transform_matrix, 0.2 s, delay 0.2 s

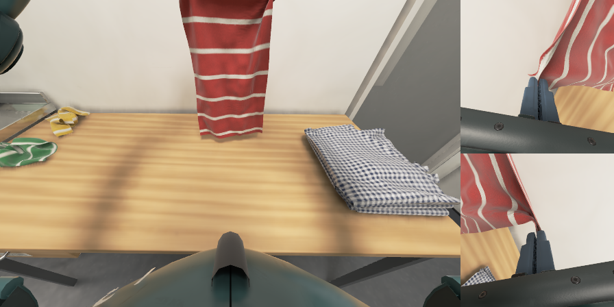R 675 -133 1310, 79 6 -60, 61 -9 79, 2. L 686 120 1307, 78 -13 -61, -62 -15 -77, 2. Base. Head 0 43. Camera 112 0 1278, 73 0 -68, 0 -100 0
right matrix: 0.006 0.608 0.794 0.675 0.994 -0.092 0.063 -0.133 0.111 0.788 -0.605 1.310; gripper: 0.002
left matrix: -0.007 -0.620 0.785 0.686 -0.980 -0.150 -0.128 0.120 0.197 -0.770 -0.606 1.307; gripper: 0.002
base: 0.000 0.000 0.000
head: 0.001 0.752

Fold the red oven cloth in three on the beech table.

right matrix: 0.011 0.592 0.806 0.714 0.994 -0.094 0.055 -0.133 0.108 0.801 -0.589 1.289; gripper: 0.000
left matrix: -0.014 -0.606 0.795 0.724 -0.979 -0.154 -0.134 0.118 0.204 -0.780 -0.591 1.287; gripper: 0.000
